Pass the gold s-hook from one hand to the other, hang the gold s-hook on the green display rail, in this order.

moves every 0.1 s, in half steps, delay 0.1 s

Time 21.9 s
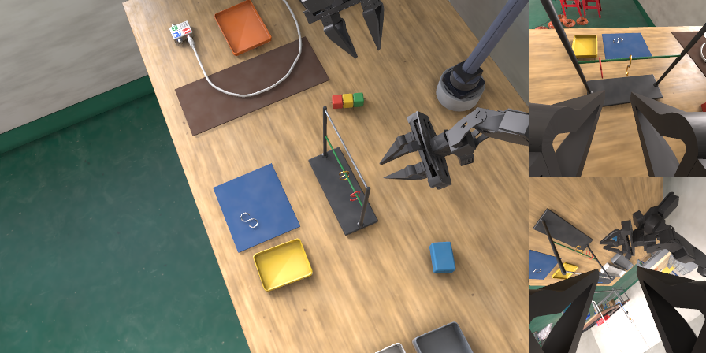C567 R525687386536562431582443491043 L534734351423562486484503599030

hold
hold
hold
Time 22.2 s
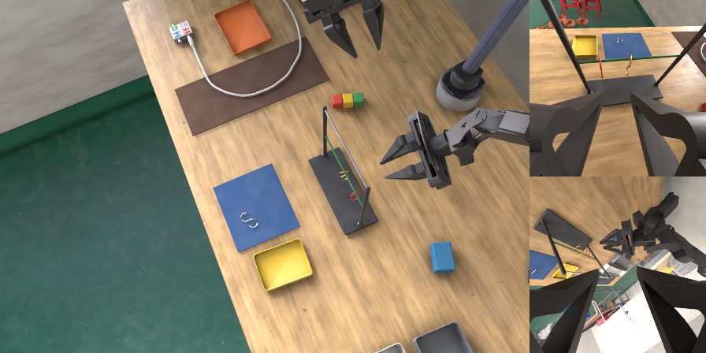C567 R525687386536562431582443491043 L534734351423562486484503599030

done
